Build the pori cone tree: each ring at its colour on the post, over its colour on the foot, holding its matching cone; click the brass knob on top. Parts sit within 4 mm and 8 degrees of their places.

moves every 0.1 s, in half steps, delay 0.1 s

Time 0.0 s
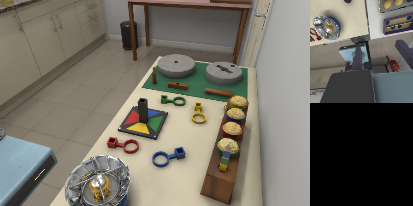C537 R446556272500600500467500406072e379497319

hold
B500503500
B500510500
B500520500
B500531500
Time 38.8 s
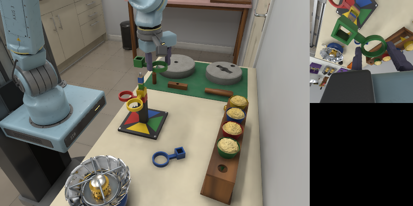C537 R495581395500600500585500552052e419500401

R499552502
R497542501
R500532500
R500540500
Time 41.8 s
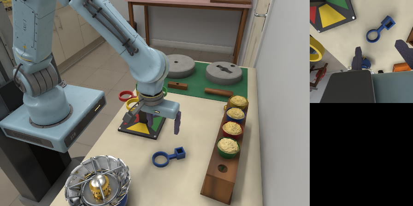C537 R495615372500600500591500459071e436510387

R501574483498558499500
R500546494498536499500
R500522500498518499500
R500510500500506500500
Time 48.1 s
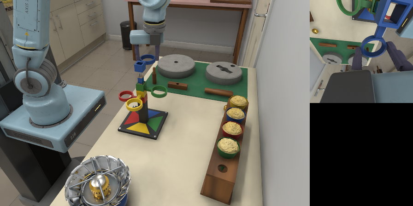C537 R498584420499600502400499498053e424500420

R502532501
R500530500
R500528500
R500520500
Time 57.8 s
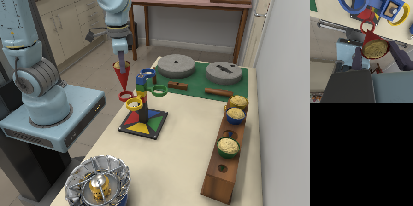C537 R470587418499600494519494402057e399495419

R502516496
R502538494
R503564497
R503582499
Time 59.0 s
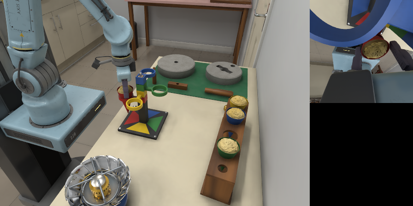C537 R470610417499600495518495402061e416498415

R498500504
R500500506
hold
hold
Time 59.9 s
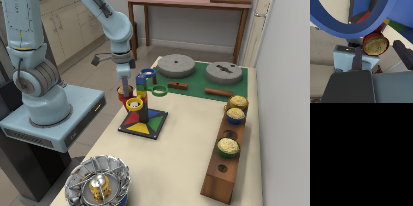C537 R470608418499600495518495402067e413497416

R541410489502486501500
R577428482504476502500
R603466476503470503500
R614498472502466501500
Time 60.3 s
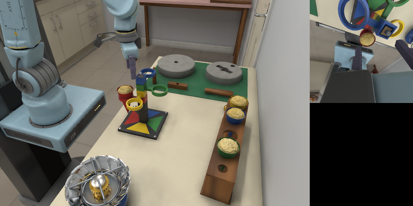C537 R479588416500600496528496404072e408496416

R621516470502464501500
R621520470502464501500
R621520470500462500500
R622520469500462500500
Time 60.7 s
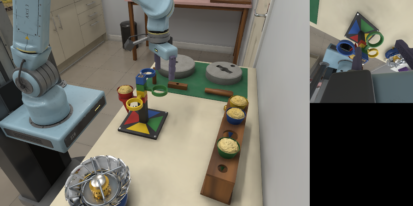C537 R504589410499600497552498415072e430502409

R623522471502462501500
R621522470503464499500
R616522471501466498500
R611520473500466500500
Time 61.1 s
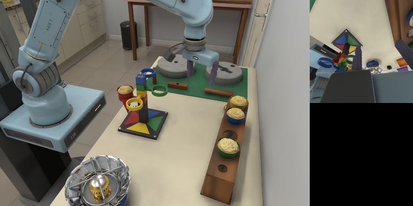C537 R530593404499600499574499433072e453516402

R603524476500468500500
R594528478503472499500
R574530483503478499500
R545532491501486498500
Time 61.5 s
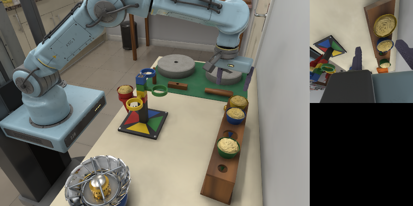C537 R553597399500600500588500452072e471535399

R521526496499492497500
R510514498
hold
hold
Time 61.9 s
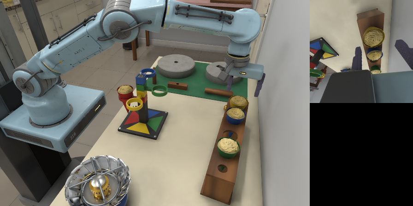C537 R559603397500600500591500458072e477544399

hold
hold
R500512500
R499524502
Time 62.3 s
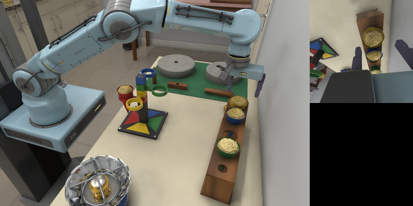C537 R559603397501600500591499458072e477544399

R499536502
R498538499501500503500
R498534499
R501528498500500500500
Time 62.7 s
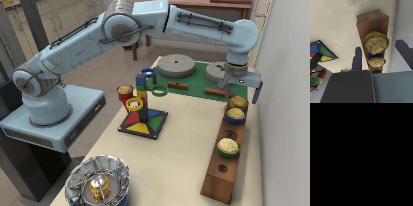C537 R559610398499600500591501458072e478545399

R503514499
R508504497
hold
hold
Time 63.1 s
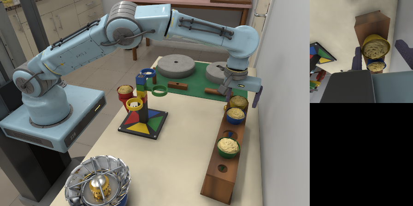C537 R560613397500600500591500458072e479547398

hold
R500500500500500500485
hold
hold
hold
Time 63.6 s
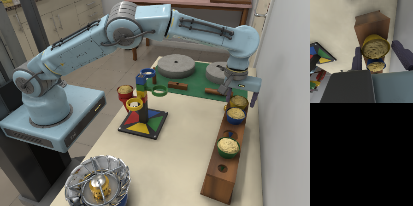C537 R560613397500600500591500458058e479548398

R500494500
R500484500
R500464500
R500444500
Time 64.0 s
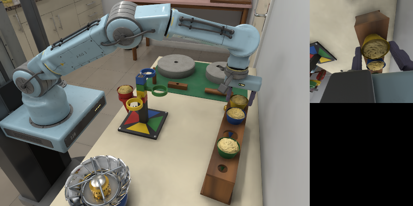C537 R560612397500600500591500458057e479547398

R500430500
R500420500
R499426502
R499448502
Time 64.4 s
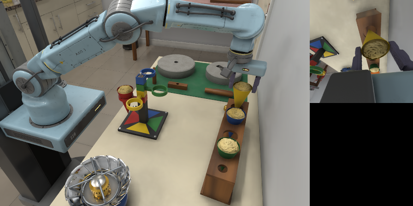C537 R560597397500600500591500458057e478545401

R500474500
hold
R500498500
hold
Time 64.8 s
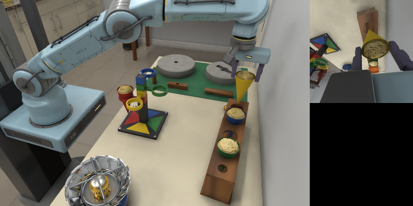C537 R560589397500600500591500458057e478545402

hold
hold
R491486496
R479474493500502500500
R458472487
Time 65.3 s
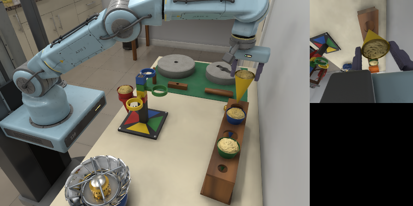C537 R559588397500600500591500458057e478544402

R440480482500504500500
R429482477e430422471
R419486477500504500500
R405488478500506500500
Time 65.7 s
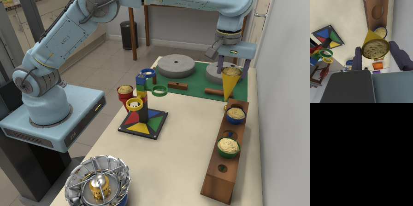C537 R546583393500600500590500456057e466529397

R391486480500508500500
R379486484500508500500
R372486490500508500500
R370484500499508502500
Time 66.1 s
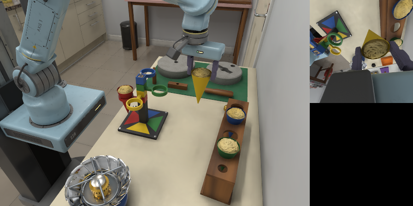C537 R521580388501600500587499451057e444512395

R371486507499506502500
R375486515500506500500
R373488523500508500500
R380494528501506503500
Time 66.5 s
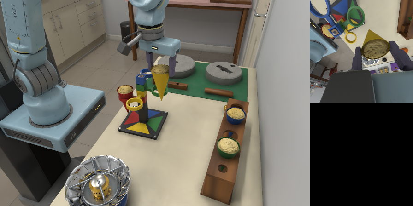C537 R497577389501600499585499447057e420499404

R405504525501504503500
R444516515
R475520507499502502500
R493514501
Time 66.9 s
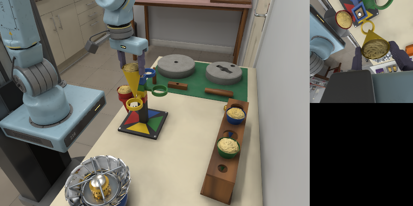C537 R476579394500600499583499444057e403495414

R497504503
hold
R500500500
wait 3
R501516498
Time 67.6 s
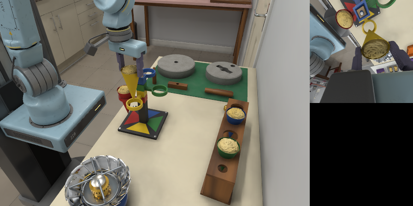C537 R475580394500600499582500443057e402495414

R502538496
R502566496502500501500
R501582498
R500574500
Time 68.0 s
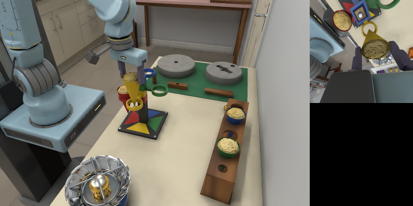C537 R475588394500600500582500443057e406496412

R497556501
R497540501
R500528500
R500516500
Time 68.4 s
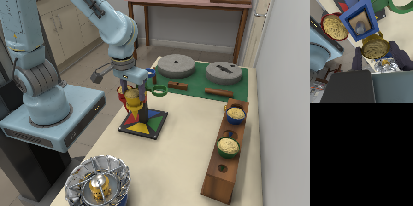C537 R475601394500600500582500443057e413497407

R500506500500500500504
R500502500
R500502500500500500506
R497500501
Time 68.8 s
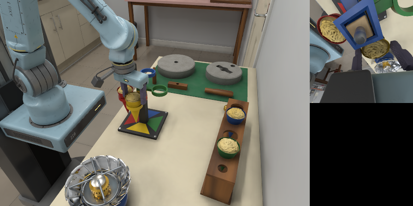C537 R475604394499600500582500443061e415498406

R497500503
R497500503
hold
hold
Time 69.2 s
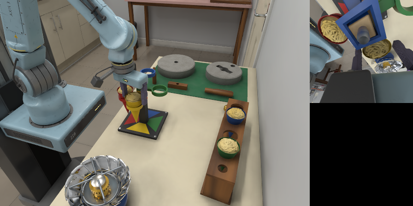C537 R474604394500600500582500443067e414498406

hold
R500482500
R503462497500500500505
R519438486
